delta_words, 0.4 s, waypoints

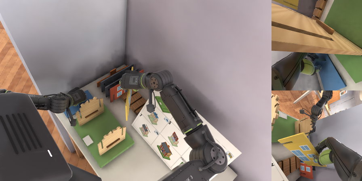R 28 745 551, 1 88 48, -99 -4 11, 2, tips 15 39 124, 24 55 125, 6 56 124, -10 43 56, -22 42 51. L -236 953 600, -30 87 40, -79 0 -61, 11, tips 15 -35 125, 24 -60 126, 6 -61 125, -10 -41 66, -22 -39 60. Base. Camera 1744, 6 81 58, 100 -7 0

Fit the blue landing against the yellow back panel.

R left 18 up 33 near 60 ccw 23 tipleft 2 close 1t501512496i498495498m500496498r500500500l500500500 L right 0 close 11t500492498i499505499m500503500r500500500l500500499 B500500500
